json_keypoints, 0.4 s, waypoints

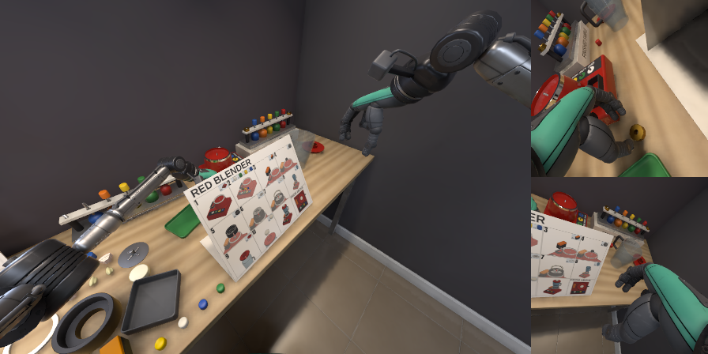R 497 -218 367, -1 1 -100, 97 26 -1, 63, tips 15 7 125, 24 85 125, 6 85 125, -10 40 66, -22 39 59. L 627 209 67, 0 0 -100, -79 61 -1, 40, tips 15 -19 124, 24 -74 126, 6 -74 125, -10 -40 66, -21 -39 60. Base. Head 0 36. Camera 110 0 571, 78 0 -63, 0 -100 0
{"right": {"points": [498.4, -219.0, 486.7, 457.0, -228.2, 367.1, 537.0, -207.1, 366.4], "thumb": [14.9, 7.5, 124.6], "index": [23.9, 85.3, 125.2], "middle": [6.2, 85.1, 124.8], "ring": [-10.2, 39.9, 65.9], "little": [-21.7, 38.7, 59.5]}, "left": {"points": [627.1, 209.4, 186.8, 603.8, 227.1, 66.7, 651.2, 190.7, 67.0], "thumb": [15.1, -19.4, 124.3], "index": [23.9, -74.2, 125.5], "middle": [6.1, -74.3, 125.4], "ring": [-9.6, -40.1, 66.2], "little": [-21.4, -38.9, 59.7]}, "base": [0.0, 0.0, 0.000], "head": [0.000, 0.629]}

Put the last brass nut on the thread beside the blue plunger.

{"right": {"points": [498.3, -219.1, 486.6, 456.9, -228.4, 367.0, 537.0, -207.2, 366.3], "thumb": [15.0, 7.2, 124.6], "index": [23.9, 85.1, 125.2], "middle": [6.3, 85.2, 124.8], "little": [-21.4, 38.6, 59.5]}, "left": {"points": [629.6, 206.6, 142.2, 606.0, 224.2, 22.1, 653.3, 188.0, 22.3], "thumb": [15.2, -19.8, 124.4], "index": [23.9, -73.5, 125.4], "middle": [6.1, -74.0, 125.5], "ring": [-9.6, -40.0, 65.6], "little": [-21.2, -38.9, 59.8]}, "head": [-0.003, 0.626]}
